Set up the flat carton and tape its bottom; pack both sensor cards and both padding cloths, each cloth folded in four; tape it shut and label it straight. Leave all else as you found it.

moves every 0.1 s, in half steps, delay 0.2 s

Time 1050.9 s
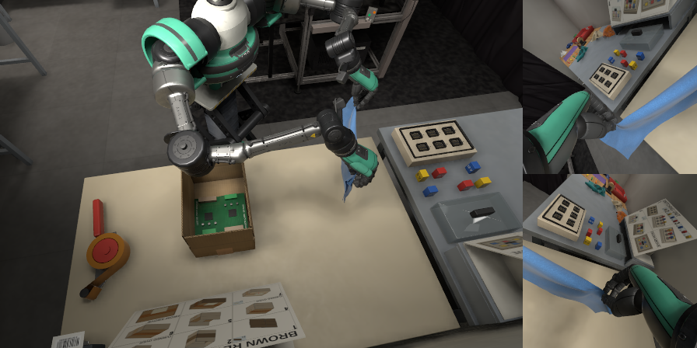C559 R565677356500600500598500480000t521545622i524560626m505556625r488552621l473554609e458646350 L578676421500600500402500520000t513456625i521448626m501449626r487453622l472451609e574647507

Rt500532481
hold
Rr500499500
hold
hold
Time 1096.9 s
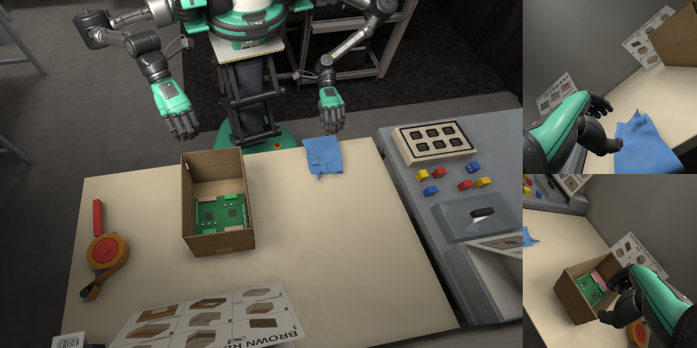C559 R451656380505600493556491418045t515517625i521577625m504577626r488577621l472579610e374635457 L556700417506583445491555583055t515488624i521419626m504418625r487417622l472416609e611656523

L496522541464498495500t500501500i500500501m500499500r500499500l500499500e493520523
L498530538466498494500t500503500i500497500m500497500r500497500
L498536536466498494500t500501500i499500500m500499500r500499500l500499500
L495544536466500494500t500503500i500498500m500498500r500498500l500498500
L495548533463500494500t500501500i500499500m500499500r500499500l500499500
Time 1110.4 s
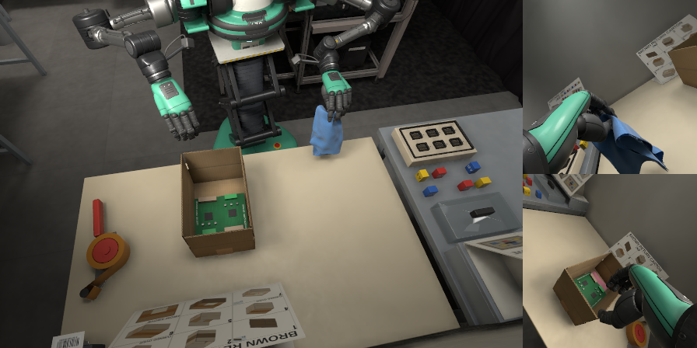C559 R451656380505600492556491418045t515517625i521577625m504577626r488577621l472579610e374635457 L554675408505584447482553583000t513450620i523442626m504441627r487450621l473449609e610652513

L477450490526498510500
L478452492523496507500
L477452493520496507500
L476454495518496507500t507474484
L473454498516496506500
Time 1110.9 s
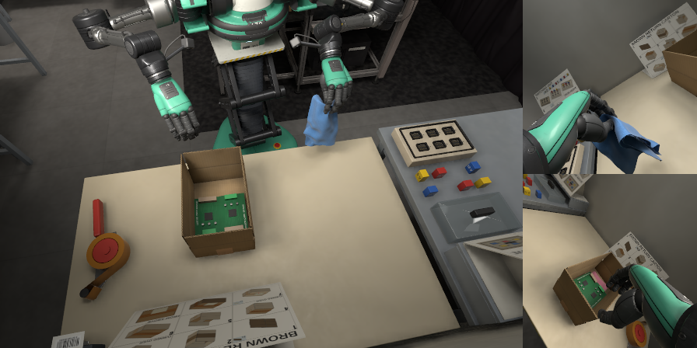C559 R451656380505600492556491418045t515517625i521577625m504577626r488577621l472579610e374635457 L548663406500595468477531592000t513450620i523442626m504441627r487450621l473449609e606645499

L470456498516496506500
L467454498515496507500
L466456500515496507500e472466459
L465456501516496506500
L463456503516496506500
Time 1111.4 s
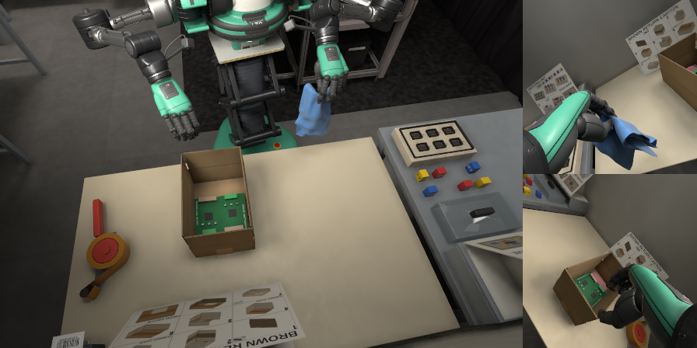C559 R451656380505600492556491418045t515517625i521577625m504577626r488577621l472579610e374635457 L541651406495598483472515595000t513450620i523442626m504441627r487450621l473449609e599639488

L462458504516496506500
L461460506516496506500
L462462504513498506500
L466466505512498505500
L475476505510498504500e476472485
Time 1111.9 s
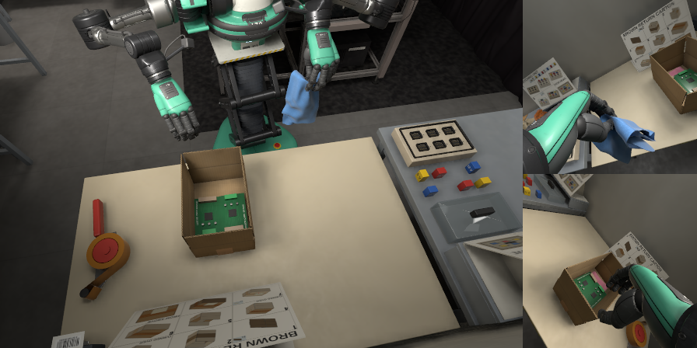C559 R451656380505600492556491418045t515517625i521577625m504577626r488577621l472579610e374635457 L531641408490599497469500595000t513450620i523442626m504441627r487450621l473449609e590631478

L480482504507498504500e485472493
L490490502
hold
L500498500
hold
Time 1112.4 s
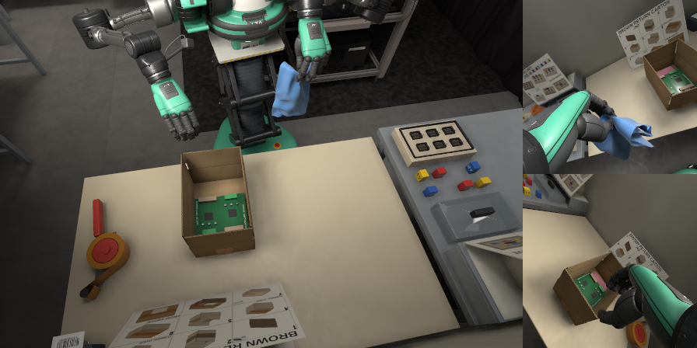C559 R451656380505600493556491418045t515517625i521577625m504577626r488577621l472579610e374635457 L525635409486599504467491594000t513450620i523442626m504441627r487450621l473449609e585625474

hold
hold
hold
hold
hold
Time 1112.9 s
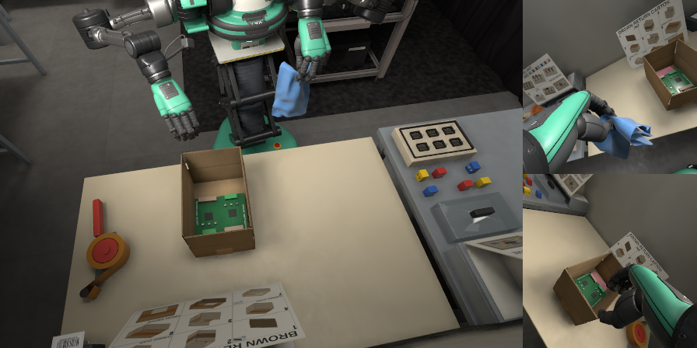C559 R451656380505600493556491418045t515517625i521577625m504577626r488577621l472579610e374635457 L525635409486599504467492594000t513450620i523442626m504441627r487450621l473449609e585625474

hold
hold
hold
hold
hold
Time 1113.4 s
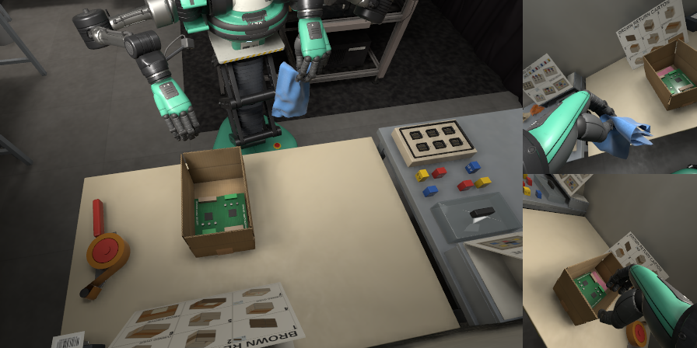C559 R451656380505600493556491418045t515517625i521577625m504577626r488577621l472579610e374635457 L525635409486599504467492594000t513450620i523442626m504441627r487450621l473449609e585625474

hold
hold
hold
hold
hold
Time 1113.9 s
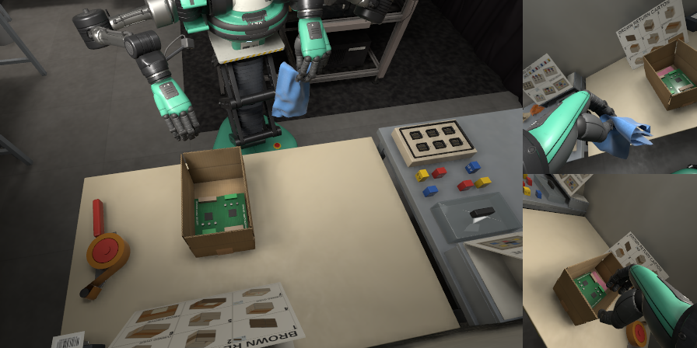C559 R451656380505600493556491418045t515517625i521577625m504577626r488577621l472579610e374635457 L525635409486599504467492594000t513450620i523442626m504441627r487450621l473449609e585625474

hold
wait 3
L500494500500504500500
L501488498500508500500
L503482500502512501500
L502478501502514501500
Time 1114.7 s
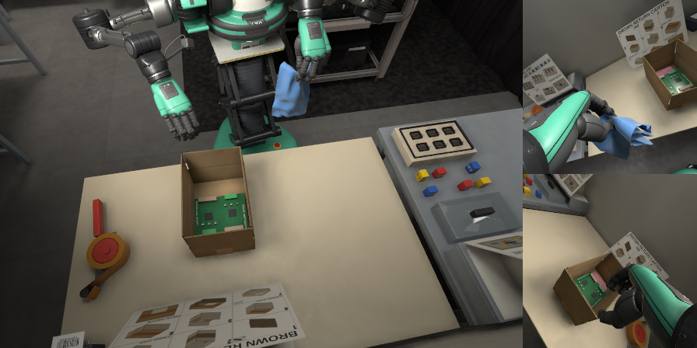C559 R451656380505600493556491418045t515517625i521577625m504577626r488577621l472579610e374635457 L525634409486599504468492595000t513450620i523442626m504441627r487450621l473449609e585625474

L502478501502514501500
L501480498503512500500
L501486498503510500500
L500490500500508500500
hold
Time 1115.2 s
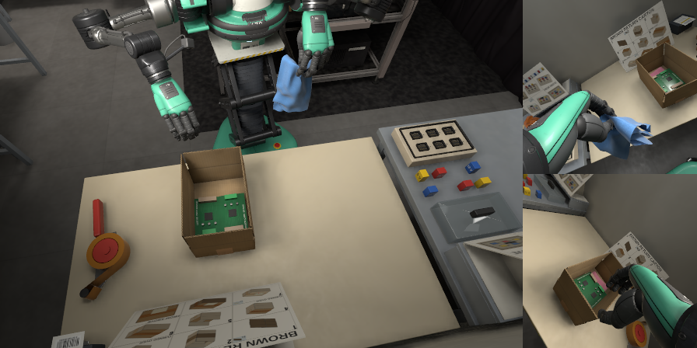C559 R451656380505600493556491418045t515517625i521577625m504577626r488577621l472579610e374635457 L525629409486599507479490597000t513450620i523442626m504441627r487450621l473449609e585623474

L502498501
hold
hold
hold
hold
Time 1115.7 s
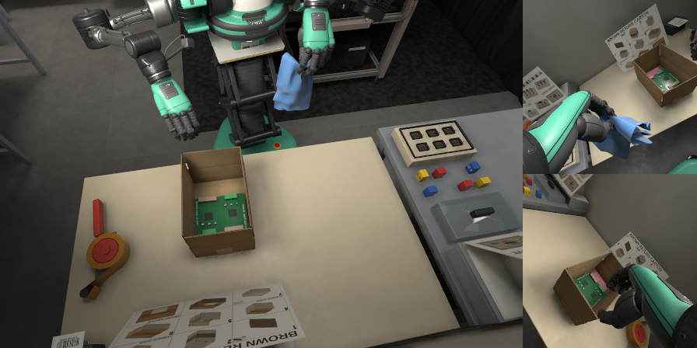C559 R451656380505600493556491418045t515517625i521577625m504577626r488577621l472579610e374635457 L525628409487599508483490598000t513450620i523442626m504441627r487450621l473449609e585623474

B502498499
B507491496
B514480491
B521469486
B527460482
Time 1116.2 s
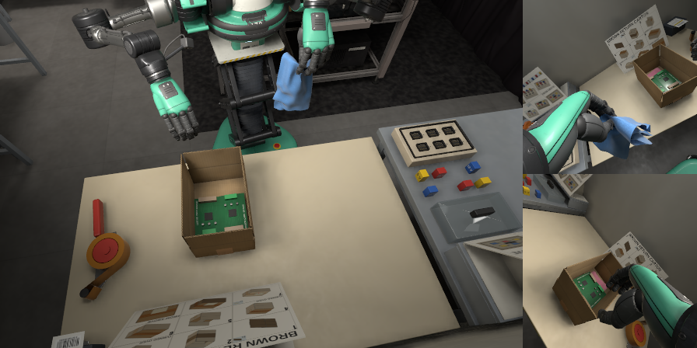C559 R450655379505600492556491417045t515517625i521577625m504577626r488577621l472579610e373635456 L524628408486599507483490598000t513450620i523442626m504441627r487450621l473449609e584623472

B532453480
B535448478
B537445476
B537446476
B535449478
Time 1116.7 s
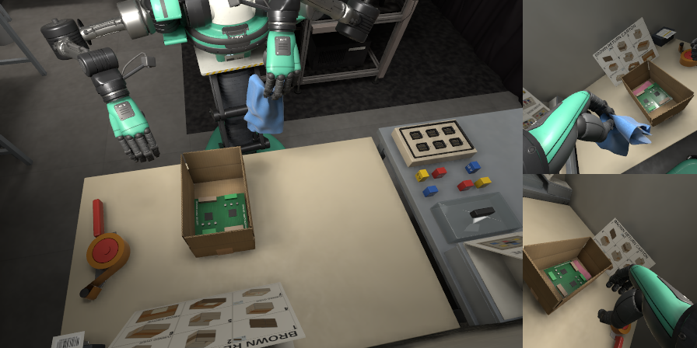C559 R425656361504600492550491414045t515517625i521577625m504577626r488577621l472579610e353635443 L501628384487599509489490599000t513450620i523442626m504441627r487450621l473449609e565623446

B532454480
B527460483
B521470486
B513480491
hold
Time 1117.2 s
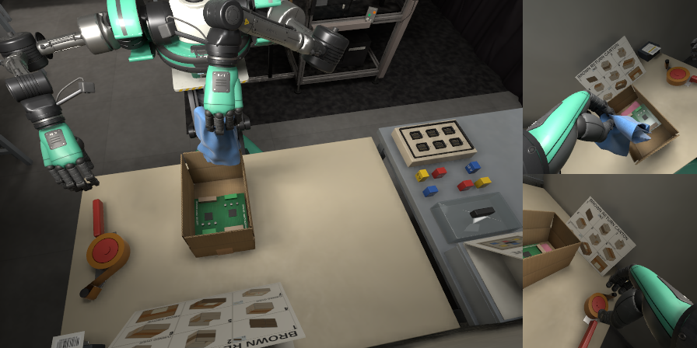C559 R393656341504600492544491410045t515517625i521577625m504577626r488577621l472579610e329635430 L471629359488599510497490599000t513450620i523442626m504441627r487450621l473449609e540623416

hold
hold
hold
hold
hold
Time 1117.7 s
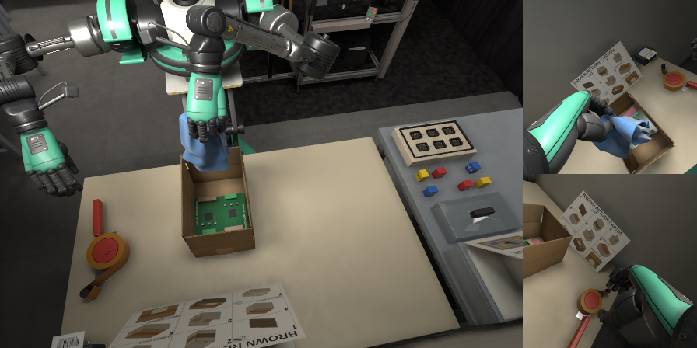C559 R388656339504600492542491410045t515517625i521577625m504577626r488577621l472579610e324635427 L466628356488599510499490600000t513450620i523442626m504441627r487450621l473449609e534623410

hold
hold
hold
hold
hold
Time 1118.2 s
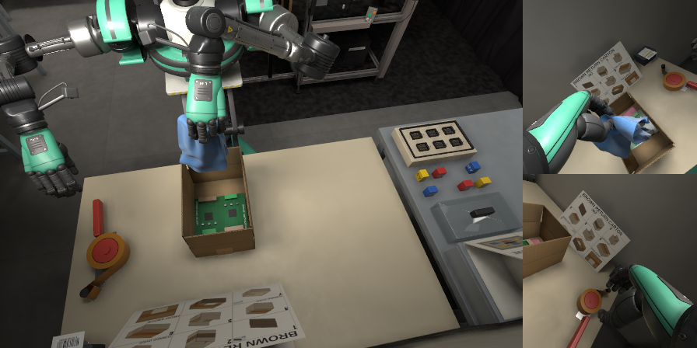C559 R387656338504600492542491410045t515517625i521577625m504577626r488577621l472579610e324635427 L465628355488599510499490599000t513450620i523442626m504441627r487450621l473449609e534623410

hold
hold
hold
hold
hold
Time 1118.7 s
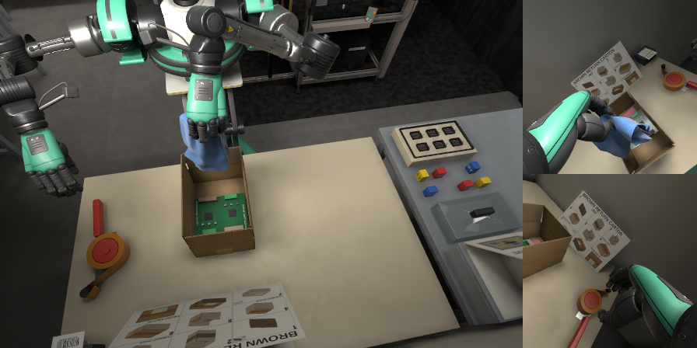C559 R387656339504600492542491410045t515517625i521577625m504577626r488577621l472579610e324635427 L465628355488599510499490599000t513450620i523442626m504441627r487450621l473449609e535623410

hold
hold
hold
hold
hold
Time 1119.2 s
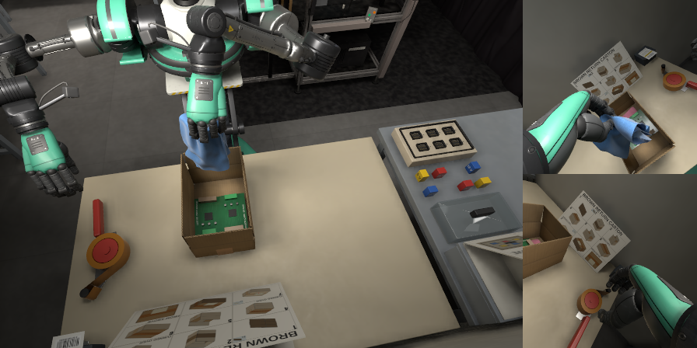C559 R387656339504600492542491410045t515517625i521577625m504577626r488577621l472579610e324635427 L465628355488599510499490599000t513450620i523442626m504441627r487450621l473449609e535623410

hold
hold
hold
hold
hold
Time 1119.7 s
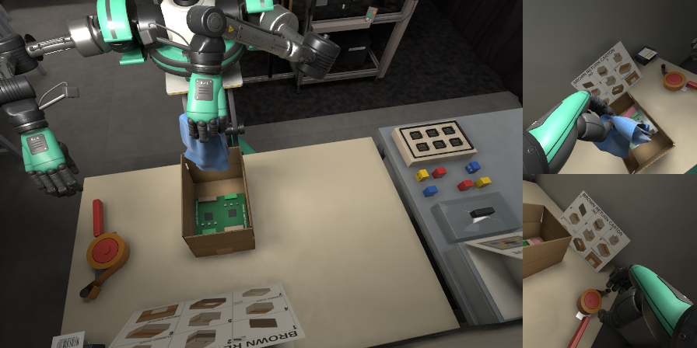C559 R387656339504600492542491410045t515517625i521577625m504577626r488577621l472579610e324635427 L465628355488599510499490599000t513450620i523442626m504441627r487450621l473449609e535623410

hold
hold
hold
hold
L500510500
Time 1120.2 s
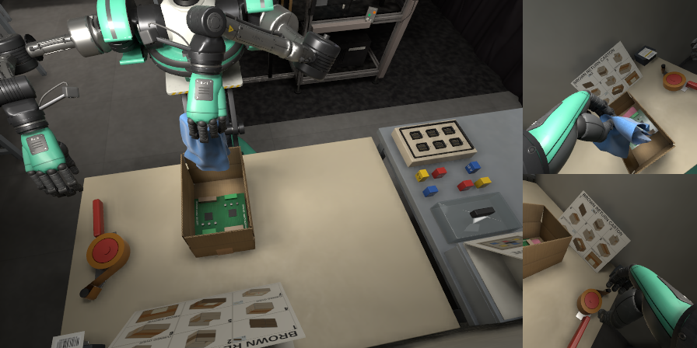C559 R387656339504600492542491410045t515517625i521577625m504577626r488577621l472579610e324635427 L465628355488599510499490599000t513450620i523442626m504441627r487450621l473449609e535623410

L500520503
L500534503503500500500
L500540503
L499546504504500501500
L499544504
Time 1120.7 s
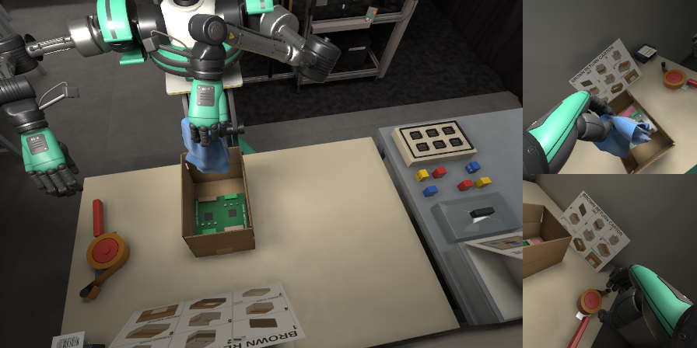C559 R387656339504600492542491410045t515517625i521577625m504577626r488577621l472579610e324635427 L465633355488599511498489599000t513450620i523442626m504441627r487450621l473449609e536625411

L499546504503500500500
L499546504503500500500
L499546507
L500544506503500500500
L500544506504500498500
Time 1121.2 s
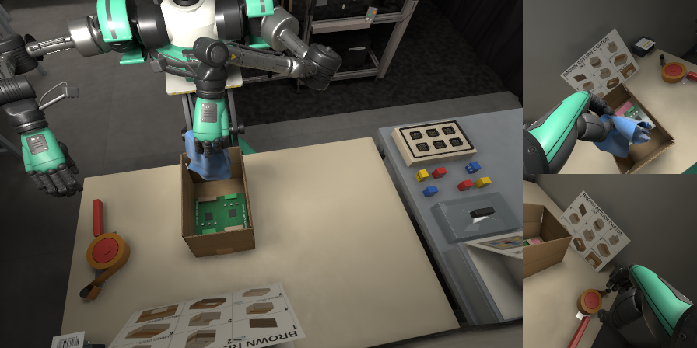C559 R387656339504600492542491410045t515517625i521577625m504577626r488577621l472579610e324635427 L465645357488598513498486599000t513450620i523442626m504441627r487450621l473449609e538632411

L499544507506500500500
L498544509e512516508
L498546509503500500500
L499544510503500500500
L498544511504500501500
